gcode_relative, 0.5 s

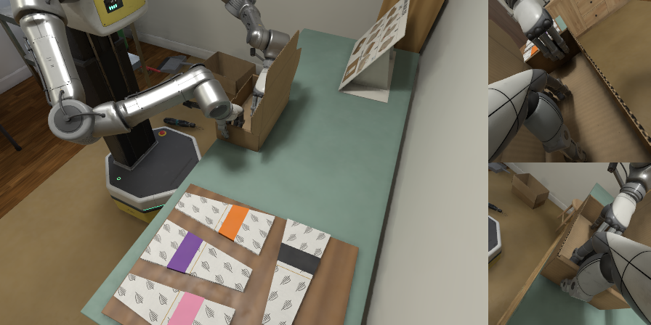R 588 -143 840, 0 -5 -100, 0 100 -5, 5, tips 17 42 133, 25 62 135, 6 63 135, -12 63 132. L 620 48 817, 1 -1 -100, -11 99 -1, 98, tips 9 7 133, 25 -108 135, 8 -107 134, -11 -109 132. Base. Camera 947 -754 1525, -28 58 -76, 90 44 0

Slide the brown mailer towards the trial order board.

T1 G91 G1 X1.1 Y-1.8 Z-0.3 A0.0 B0.0 C-0.4 S0.0
T1 M100 (index) -0.1 -1.5 -0.7
T2 G91 G1 X1.5 Y-1.0 Z0.0 A0.0 B0.0 C-0.2 S99.4
T2 M100 (middle) -1.1 -0.7 1.3
